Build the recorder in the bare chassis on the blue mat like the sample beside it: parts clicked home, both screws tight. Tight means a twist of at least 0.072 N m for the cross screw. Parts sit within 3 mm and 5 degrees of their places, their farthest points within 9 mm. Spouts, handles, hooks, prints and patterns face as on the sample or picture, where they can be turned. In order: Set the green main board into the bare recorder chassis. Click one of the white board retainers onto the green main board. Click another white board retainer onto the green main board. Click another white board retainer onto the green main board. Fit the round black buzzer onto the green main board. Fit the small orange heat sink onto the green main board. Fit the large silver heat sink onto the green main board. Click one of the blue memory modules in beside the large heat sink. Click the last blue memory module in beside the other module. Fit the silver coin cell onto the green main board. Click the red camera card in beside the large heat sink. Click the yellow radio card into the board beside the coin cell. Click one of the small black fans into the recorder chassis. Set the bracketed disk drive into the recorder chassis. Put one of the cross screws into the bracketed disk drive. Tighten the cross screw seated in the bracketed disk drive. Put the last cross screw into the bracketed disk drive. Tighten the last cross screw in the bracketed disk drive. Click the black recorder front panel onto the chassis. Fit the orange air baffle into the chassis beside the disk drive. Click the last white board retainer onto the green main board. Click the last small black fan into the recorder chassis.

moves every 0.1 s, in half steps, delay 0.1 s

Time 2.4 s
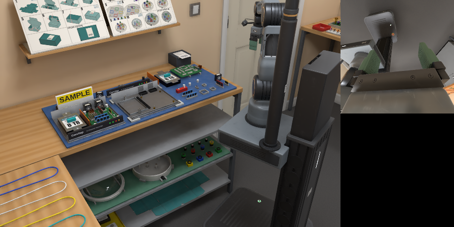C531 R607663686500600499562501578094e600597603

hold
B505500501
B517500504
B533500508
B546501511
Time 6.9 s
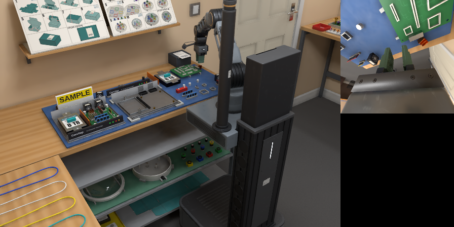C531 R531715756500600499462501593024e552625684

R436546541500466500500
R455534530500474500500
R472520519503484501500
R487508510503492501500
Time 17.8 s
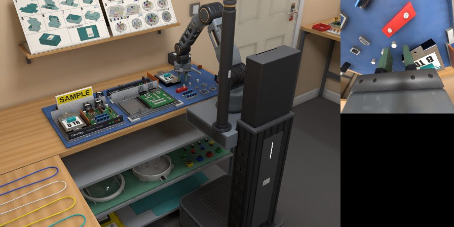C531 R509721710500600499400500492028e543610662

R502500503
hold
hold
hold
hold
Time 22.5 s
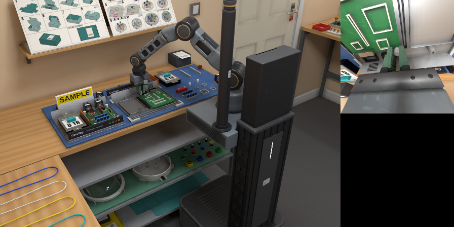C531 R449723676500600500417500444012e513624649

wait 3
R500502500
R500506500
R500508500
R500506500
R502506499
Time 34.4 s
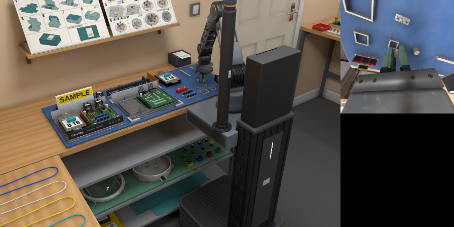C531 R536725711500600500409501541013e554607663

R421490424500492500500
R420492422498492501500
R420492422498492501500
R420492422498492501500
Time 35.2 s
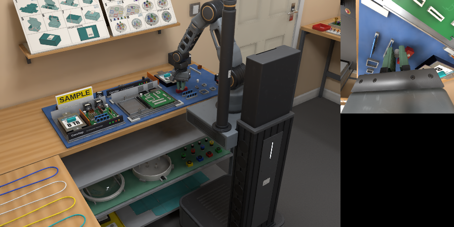C531 R502721678501600500405501530013e542603646

R420492422498492501500
R420494422498492501500
R420494422500492500500
R420492422500492500500
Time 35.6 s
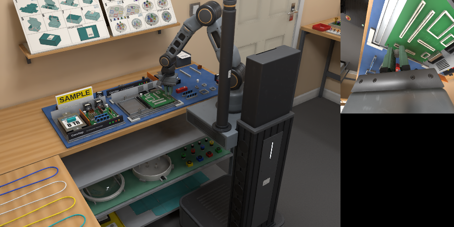C531 R485719661501600500403501524013e535605639

R421494424498492501500
R435506436498494501500
R450520453498496501500
R470528474
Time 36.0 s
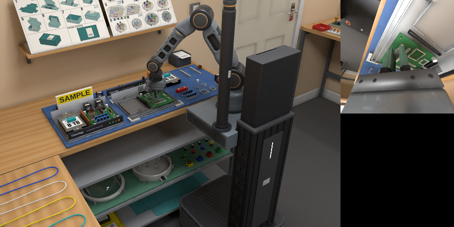C531 R471720647501600500402501520013e527608635

R487528489500498500500
R496516498
R500506500
hold
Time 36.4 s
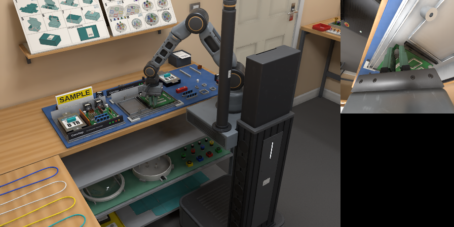C531 R469724645501600500402501519013e524610635

hold
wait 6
R501502502
R501506502
R501508502
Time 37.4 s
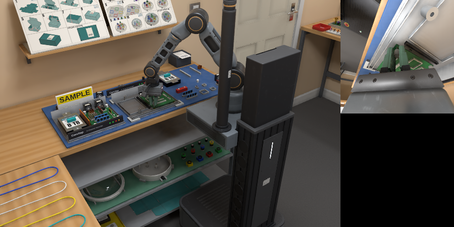C531 R469725646501600500402501519013e524611635

R500506500
R500506500
R500508500
hold
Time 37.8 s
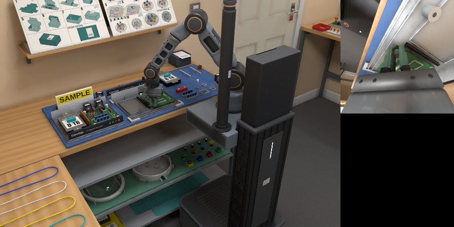C531 R469727646501600500402501519013e523611635

hold
hold
R500504500
R500510500
R498514501
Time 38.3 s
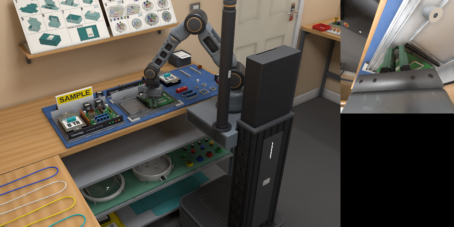C531 R469727646501600500402501519013e522612635

R498516501
R498522501
R498526501
R498526501
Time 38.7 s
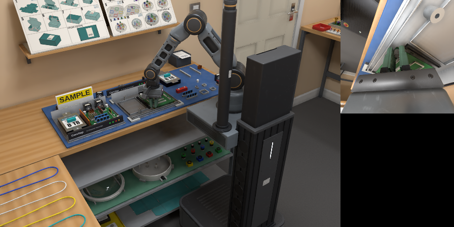C531 R470728646501600500402501519013e521612635

hold
hold
R498516501
R498508501
R498502501
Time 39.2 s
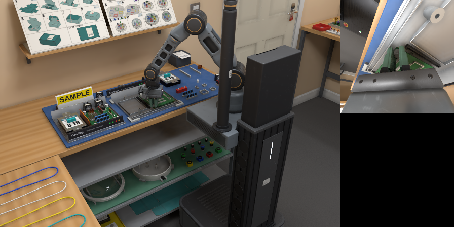C531 R470728646501600500402501519013e522612635

R498498501
hold
hold
R498496501500500500515
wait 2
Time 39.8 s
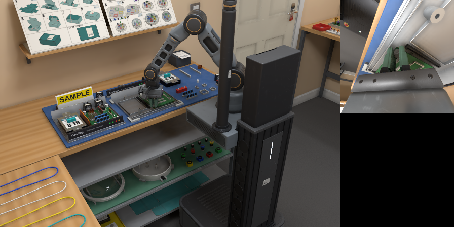C531 R469728646501600500402501519014e522612635

hold
hold
hold
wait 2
R505486504
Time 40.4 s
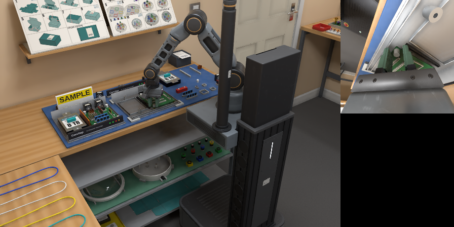C531 R469727646501600500402501519028e522612635

R513472513500502500500
R528474534498512501500
R543486556500522500500
R558496572500528500500
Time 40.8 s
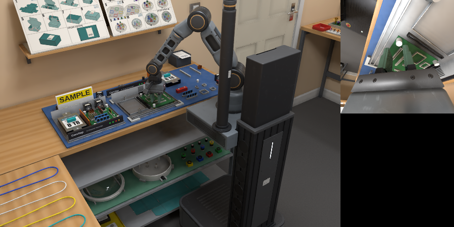C531 R475722653501600499404501527028e528608638

R564500578500530500500
R566500581500532500500
R566498581502532499500
R567498583502530499500
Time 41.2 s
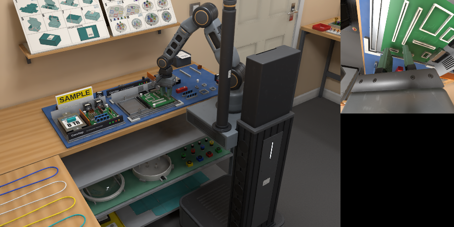C531 R489722670500600499413501549028e535606644

R567500583502530499500
R566500584502530499500
R566498584502530499500
R567498583500530500500
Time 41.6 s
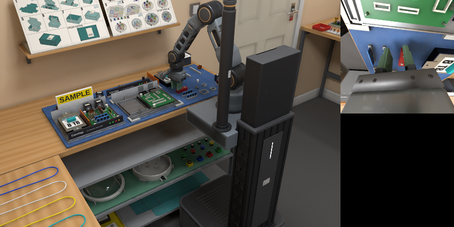C531 R503722688500600499426501568028e541606652

R566500581500530500500
R567500583502532499500
R566500584502532499500
R567498583501530497500
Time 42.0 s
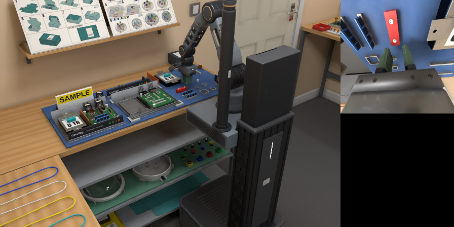C531 R518722706500600499444501583028e547607660

R565498582501530497500
R560500576502528499500
R552500566500524500500
R538498547500518500500
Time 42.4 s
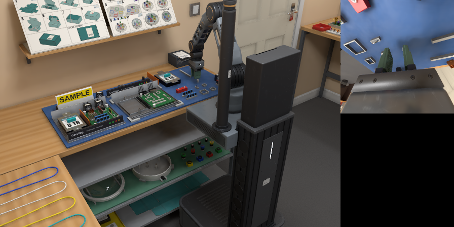C531 R530722722500600499463501593028e552610668

R523500530502510499500
R511500514502504499500
hold
hold
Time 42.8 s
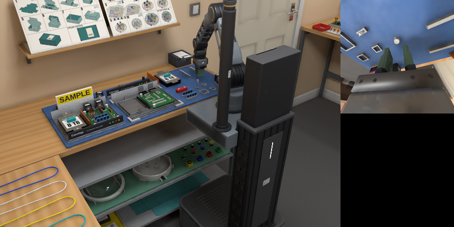C531 R534722726500600499467501595028e553611670

hold
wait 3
R495514499
R492528498
R492536498
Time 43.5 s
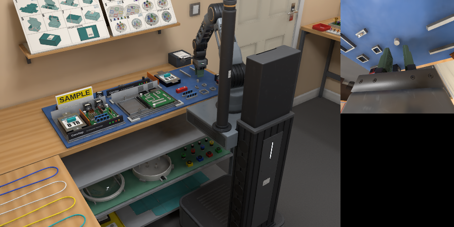C531 R533725726500600499467501594028e552613671

R495536499
R497532499
R500524500
R500512500
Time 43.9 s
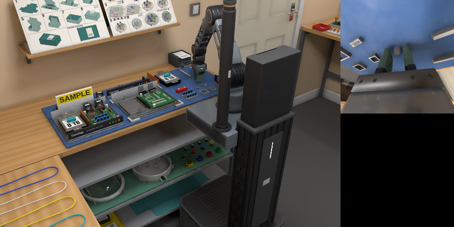C531 R532731726500600499467501594028e550616675

hold
hold
R500500500500500500478
hold
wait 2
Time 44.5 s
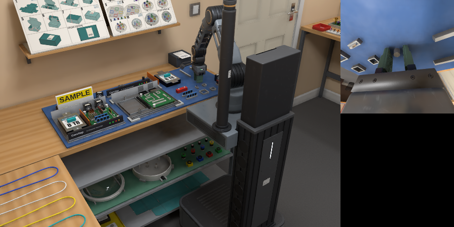C531 R532732726500600499467501594020e550616675

hold
hold
hold
hold
R495482496
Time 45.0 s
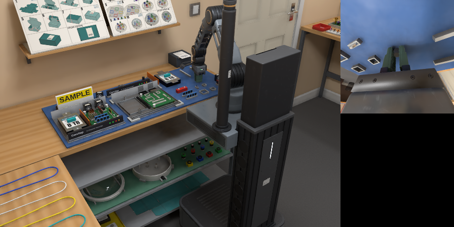C531 R532732726500600499467501594012e550616675

R485466491500498500500
R456466473500490500500
R426476459500480500500
R411480451500474500500
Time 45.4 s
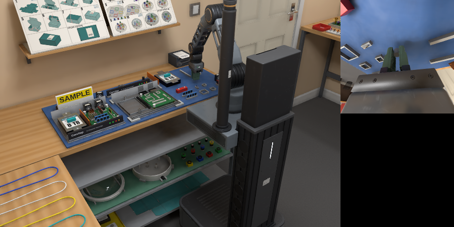C531 R523725721501600500460500592012e547613669

R408482449498474501500
R408482449498476501500
R408484449500476500500
R408486449500476500500
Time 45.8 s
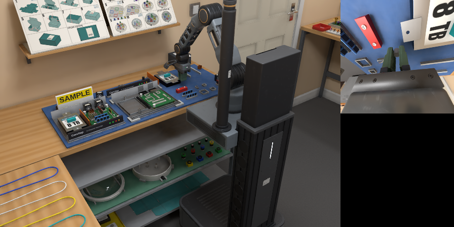C531 R503722709501600500443501582012e540611662

R408488449498476501500
R408490449498476501500
R410492449501476502500
R427504458501480502500
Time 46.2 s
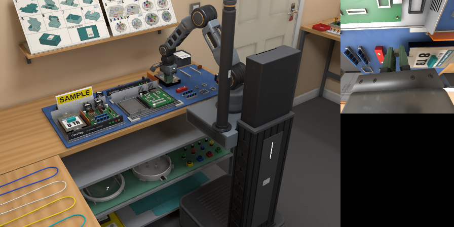C531 R483719698501600500429501571012e531613657

R446516470498486501500
R470526486498492501500
R490526495
R500516500
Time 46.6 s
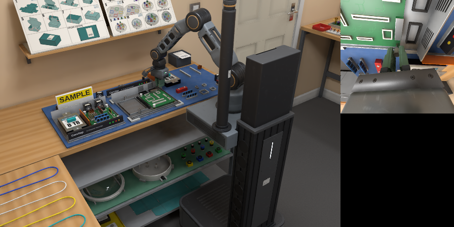C531 R475724693501600500424501565012e526616657

hold
hold
R500500500
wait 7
R502504499
R502506499
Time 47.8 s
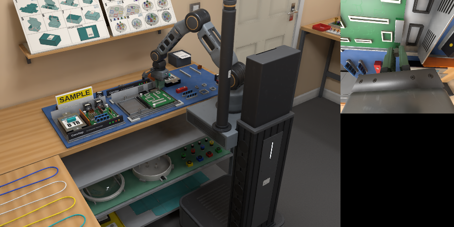C531 R476725693500600500424501566012e525617657

R500506500
R500506500
R500508500
R500508500
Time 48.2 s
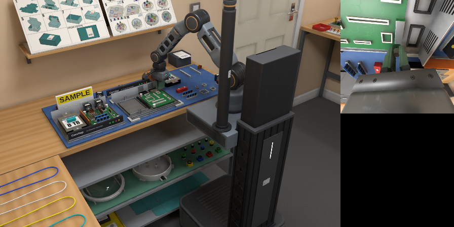C531 R476726693501600500424501566012e525617657

hold
R500502500
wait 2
R500506500
R500510500
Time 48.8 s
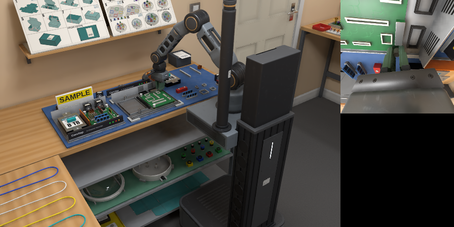C531 R476727693500600500424501566012e524618658

R500514500
R500518500
R500522500
R500528500
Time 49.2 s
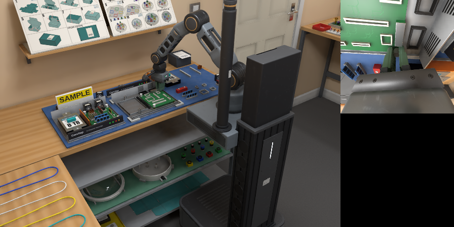C531 R476728693500600500424500566012e524618658

hold
hold
R500518500
R500508500
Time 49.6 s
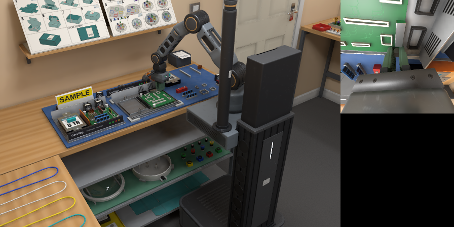C531 R476728693500600500424500566012e524618658

R500502500
R500498500
hold
hold
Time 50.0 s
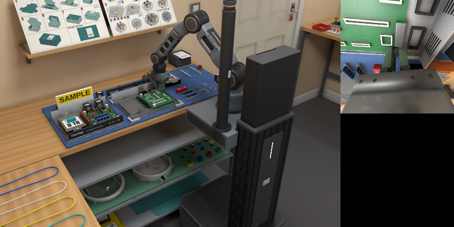C531 R476728693501600500425501566012e524618658

R500496500498500501516
hold
hold
hold
hold
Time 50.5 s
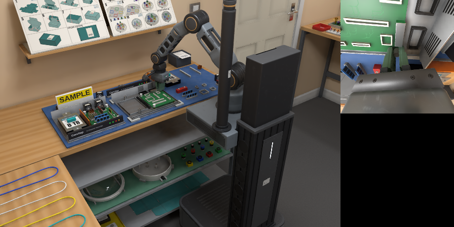C531 R476728693500600499425501566017e524618658

hold
hold
hold
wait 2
R499482503
